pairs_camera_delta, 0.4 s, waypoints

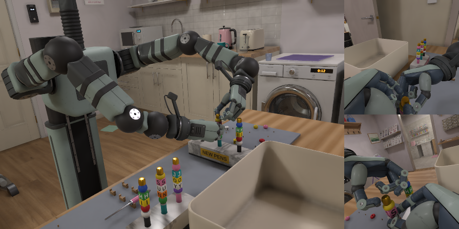R 137 39 773, 57 7 82, 81 12 -58, 3, tips 13 26 104, 14 46 105, 6 38 52, -8 36 47. L 131 11 765, -64 76 14, -17 -31 93, 12, tips 14 -22 90, 15 -56 91, 5 -36 63, -8 -34 56. Base. Camera 410, -8 -94 -32

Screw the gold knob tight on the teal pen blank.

R: position x=+2 y=+0 z=-1 grip=+1 thumb thumb_x=+0 thumb_y=-1 thumb_z=+0 index index_x=+0 index_y=+1 index_z=+0 middle middle_x=+0 middle_y=+0 middle_z=+0 ring ring_x=+0 ring_y=+0 ring_z=+0 | L: position x=+0 y=+0 z=+0 grip=+1 thumb thumb_x=+0 thumb_y=+0 thumb_z=+1 index index_x=+0 index_y=+0 index_z=+0 middle middle_x=+1 middle_y=+0 middle_z=+0 ring ring_x=-1 ring_y=+0 ring_z=+0 | base forward=+0 left=+0 turn_left=+0.0
